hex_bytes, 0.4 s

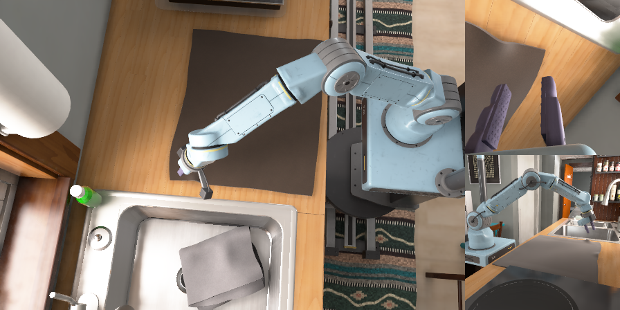R -136 1046 252, -41 91 -11, -73 -40 -56, 35. Base. Camera 2057, 0 96 27, 100 0 0

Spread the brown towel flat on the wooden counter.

9F28643E8745855B0C841800800800
